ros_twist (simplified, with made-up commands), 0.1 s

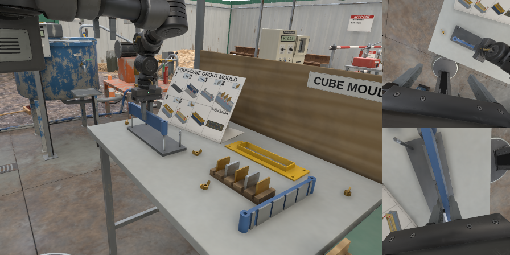R 514 -98 930, 0 0 -100, -98 17 0, 15. L 452 82 1233, 0 0 -100, 0 -100 0, 110. Base. Camera -111 -919 1277, 69 63 -36, 69 -73 4

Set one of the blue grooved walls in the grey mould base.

right_twist: {linear: {x: -0.005, y: -0.002, z: -0.085}, angular: {x: 0.00, y: 0.00, z: 0.00}}
right_gripper: {position: 0.000}
left_twist: {linear: {x: 0.000, y: 0.000, z: 0.000}, angular: {x: 0.00, y: 0.00, z: 0.00}}
left_gripper: {position: 0.110}
cmd_vel: {linear: {x: 0.000, y: 0.000}, angular: {z: 0.00}}
